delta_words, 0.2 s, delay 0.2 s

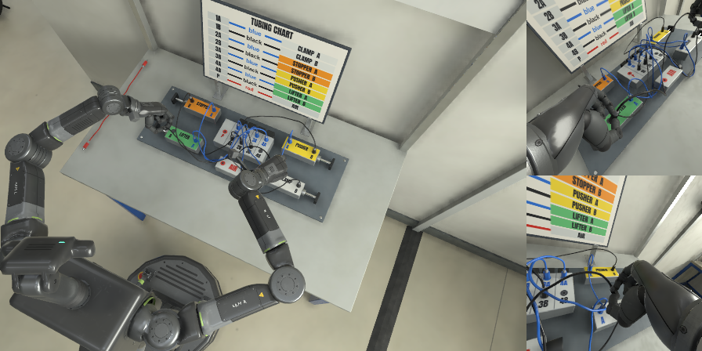R 41 1130 471, 7 94 34, 86 -23 46, 2, tips 17 34 106, 19 57 108, 7 45 62, -10 43 55, -22 42 50. L -349 1128 609, 17 93 -32, -74 -9 -66, 2, tips 18 -34 106, 19 -56 107, 7 -45 63, -10 -43 55, -22 -42 50. Base. Camera 2094, 0 93 36, 100 0 0

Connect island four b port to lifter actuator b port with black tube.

R left 26 up 7 away 52 tipaway 10 cw 11 tipleft 9 close 2t500507497i501494497m500500500r500500500l500500500 L right 2 up 8 away 30 tipnear 8 cw 4 tipright 13 close 1t501492496i501508495m500500500r500500501l501500501 B500500500
